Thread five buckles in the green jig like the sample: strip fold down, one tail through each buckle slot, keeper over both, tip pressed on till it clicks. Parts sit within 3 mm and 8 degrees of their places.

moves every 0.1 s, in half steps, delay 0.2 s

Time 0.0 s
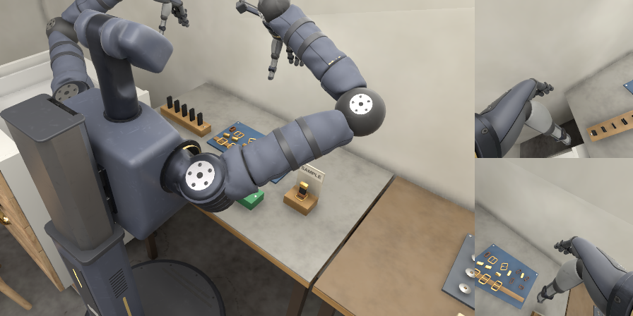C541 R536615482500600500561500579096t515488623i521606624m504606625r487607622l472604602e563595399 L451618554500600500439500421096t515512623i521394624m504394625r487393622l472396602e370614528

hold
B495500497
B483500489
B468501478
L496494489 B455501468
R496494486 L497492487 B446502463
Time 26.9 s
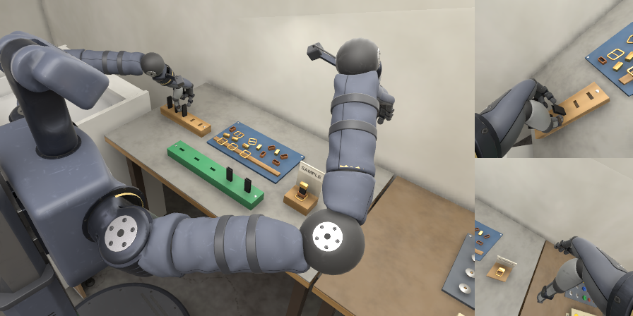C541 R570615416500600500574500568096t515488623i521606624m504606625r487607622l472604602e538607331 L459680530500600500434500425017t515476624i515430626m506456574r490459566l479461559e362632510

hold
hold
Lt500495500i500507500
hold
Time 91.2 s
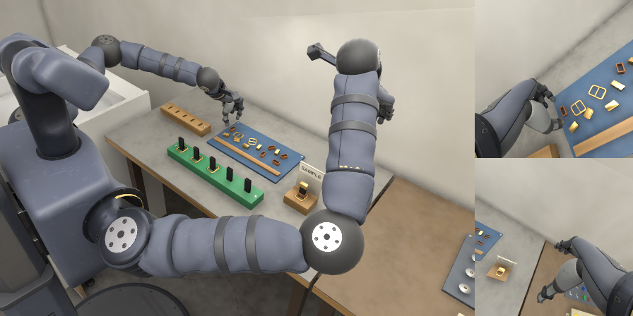C541 R570615416500600500574500568096t515488623i521606624m504606625r487607622l472604602e537607332 L503684517499600500432500427023t515480624i515427625m506457574r490460566l479461559e407619509

Lt500494499i501507499m500500498r500500498l500500498
Lt500498500i500502500m499500500r501500500l500501500
Lt500494499i500506499m500500499r500500499l500500499
Lt500503501i500497501m500500501r500500501l500500501
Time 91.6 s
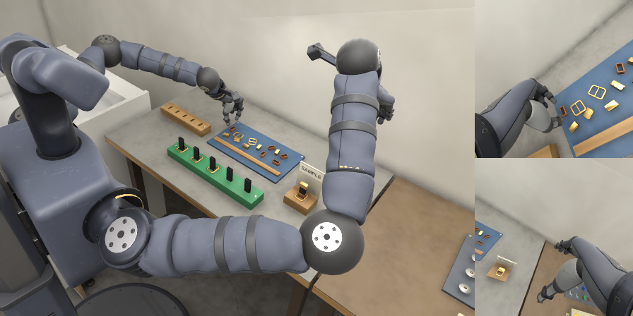C541 R570615416500600500574500568096t515488623i521606624m504606625r487607622l472604602e537607332 L503684517499600500432500427013t515474624i516433625m506457573r490460565l479461559e407619509

L500500500i500497500
L500508500501502498500
L502518501
L500532500498502499500
L500538500
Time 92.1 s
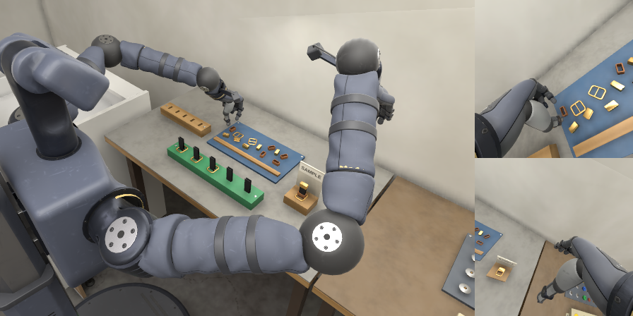C541 R571615416500600500574500568096t515488623i521606624m504606625r487607622l472604602e537607332 L503685517500600500431500427016t515475625i516431625m506457574r490460566l478461559e407620509

L499532502
L500520500
L500510500
hold
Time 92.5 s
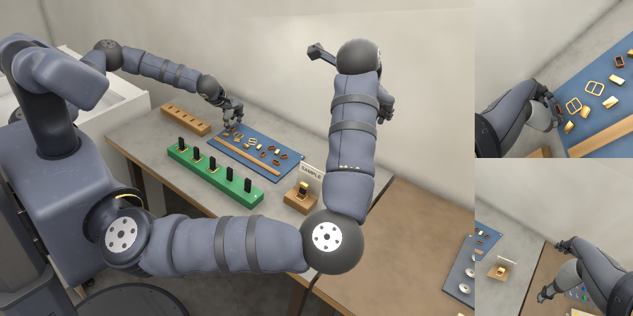C541 R571615416500600500574500568096t515488623i521606624m504606625r487607622l472604602e537607332 L503691517500600500431500428016t515476625i516431625m506457574r490460566l478461559e408624510

hold
hold
Lt500493499i500503500
hold
Lt500493500
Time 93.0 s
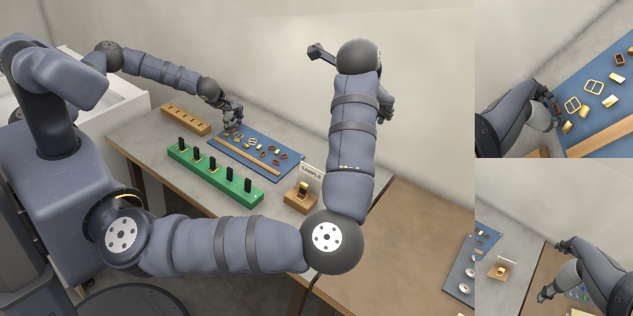C541 R570615416500600500574500568096t515488623i521606624m504606625r487607622l472604602e537607332 L503693517500600500431500428017t515476625i516431625m506457574r490460566l478461559e408624510

Li500503500
Lt500500499i500501500
Lt500496498i500505499m500500499r500500499l501500499
Lt501492497i501509497m500500497r500500497l501500497
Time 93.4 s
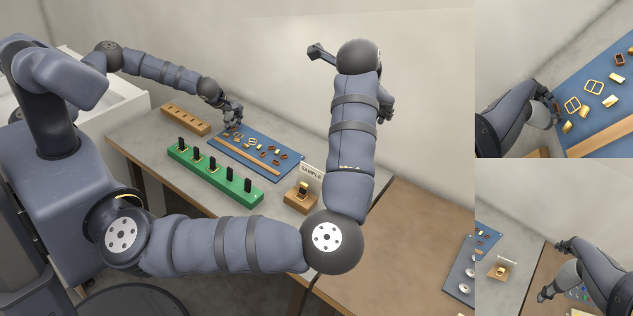C541 R570615416500600500574500568096t515488623i521606624m504606625r487607622l472604602e537607332 L503693517500600500431500428010t515470625i516433625m506457574r490460566l478461559e408624510

Lt501490497i501510497
L500492500m500500497r500500497
L500476500i501508498m500500497r500500497l501500498
L495448496500504500500m500500497l501499498e488466498
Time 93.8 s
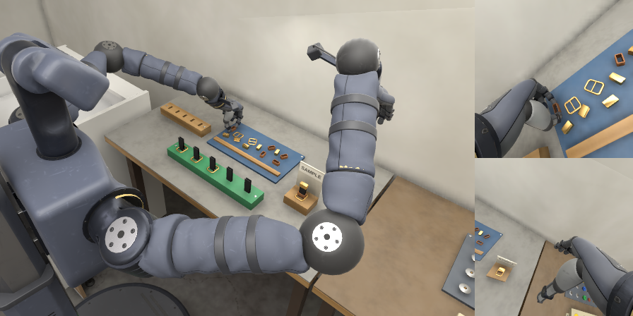C541 R571615416500600500574500568096t515488623i521606624m504606625r487607622l472604602e537607332 L503693517500600500431500428008t515469623i516435624m506457571r490460563l479461557e408624510

L488418490500512500500m500500497r500500497l500499498
L475410477500526500500m500500497l500500498
L455428463500546500500t500492498m500500497r500499497l500500498
L441456452500560500500
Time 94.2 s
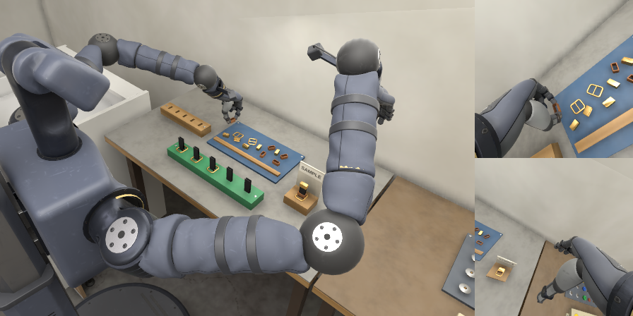C541 R571615416500600500574500568096t515488623i521606624m504606625r487607622l472604602e537607332 L502680515500600500427500432007t515468623i516435624m507457567r490460560l479460554e405619510

L436478448500566500500m500499498r500499498l500499498
L436488446500568500500e421506505
L434492444500570500500i501509498m500499498r499499498
L434492444499570502500
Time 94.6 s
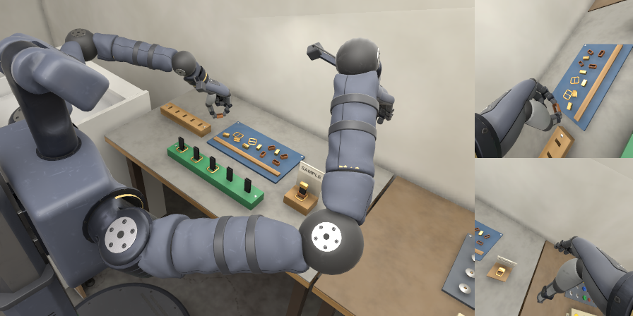C541 R570615416500600500574500568096t515488623i521606624m504606625r487607622l472604602e537607332 L490672505500600500405501469008t515468623i516435624m507456564r490459557l479459552e389617512

L434492444499568502500
L434492444499568502500
L434494444499570502500
L439498448499566502500
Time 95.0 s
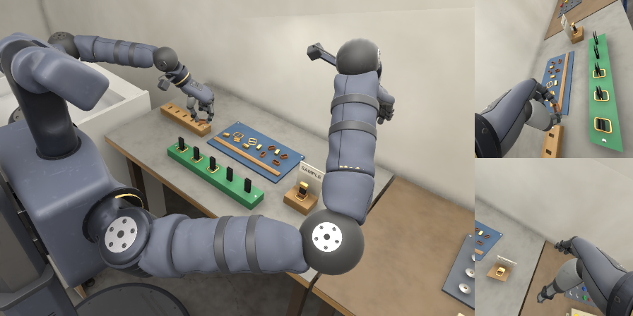C541 R570615416500600500574500568096t515488623i521606624m504606625r487607622l472604602e537607332 L476669494501600501402500519008t515469623i515435625m507455563r490458556l478459551e375619512

L447502454497556500500e477510497
L461510466497542500500
L475518480499526502500
L489516491499512502500t501491498r500499500l500499499
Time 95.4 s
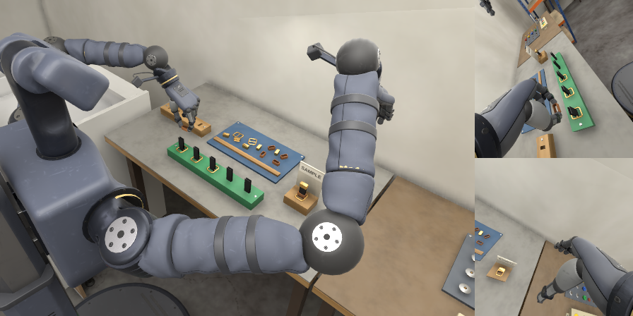C541 R570615416500600500574500568096t515488623i521606624m504606625r487607622l472604602e537607332 L464669483501600500419501559008t515469623i515435625m507455563r490458556l478459551e368623511

L495510496
hold
L500500500
hold
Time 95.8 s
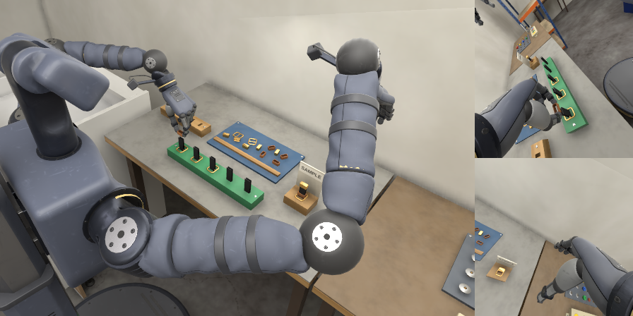C541 R571615416500600500574500568096t515488623i521606624m504606625r487607622l472604602e537607332 L461672481501600500424501565008t515469624i515435625m507455563r490457556l478458551e367624511

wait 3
L500508500502496501500
L499518502502494501500
L499518502
L500514500500498500500
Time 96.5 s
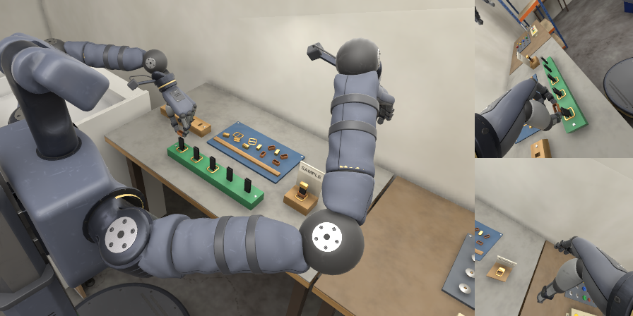C541 R570615416500600500574500568096t515488623i521606624m504606625r487607622l472604602e537607332 L461672481500600500423500564008t515469624i515435625m507455563r490457556l478458551e367624511

L500512500
L500512500
L500516500
L498520499
